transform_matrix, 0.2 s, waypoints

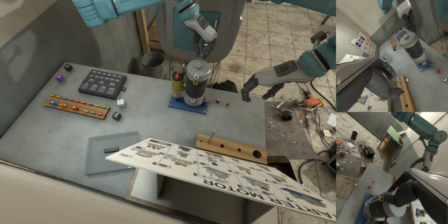R 340 61 255, 4 -1 -100, 34 94 0, 2, tips 16 34 125, 16 57 125, 7 45 64. L 496 249 262, 0 0 -100, -24 97 0, 36, tips 15 -21 124, 24 -72 125, 6 -72 125. Base. Camera 847 83 668, -49 -16 -85, -26 97 -4
right matrix: -0.938 0.343 0.039 0.340 0.343 0.939 -0.011 0.061 -0.040 0.003 -0.999 0.255; gripper: 0.002; thumb: 0.016 0.034 0.125; index: 0.016 0.057 0.125; middle: 0.007 0.045 0.064
left matrix: -0.971 -0.239 0.003 0.496 -0.239 0.971 0.004 0.249 -0.003 0.003 -1.000 0.262; gripper: 0.036; thumb: 0.015 -0.021 0.124; index: 0.024 -0.072 0.125; middle: 0.006 -0.072 0.125
base: 0.000 0.000 0.000

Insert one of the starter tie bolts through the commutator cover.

right matrix: -0.938 0.344 0.040 0.340 0.344 0.939 -0.010 0.061 -0.041 0.004 -0.999 0.253; gripper: 0.000; thumb: 0.016 0.040 0.123; index: 0.016 0.052 0.124
left matrix: -0.971 -0.239 0.002 0.495 -0.239 0.971 0.004 0.249 -0.003 0.003 -1.000 0.262; thumb: 0.016 -0.021 0.124; index: 0.023 -0.072 0.125
